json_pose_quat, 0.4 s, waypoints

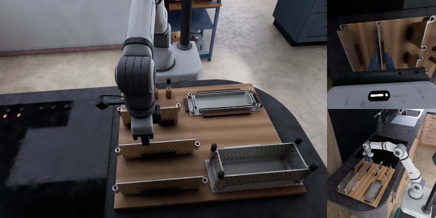R 656 -74 126, -1 0 -100, -100 0 1, 20. Base. Camera 990 -39 626, -65 3 -76, 8 100 -2
{"arm": {"position": [0.656, -0.074, 0.126], "rotation": [0.004, 0.707, -0.707, -0.001], "gripper": 0.020}, "base": [0.000, 0.000, 0.000]}

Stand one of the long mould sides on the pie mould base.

{"arm": {"position": [0.657, -0.075, 0.083], "rotation": [0.002, 0.705, -0.709, 0.000]}}
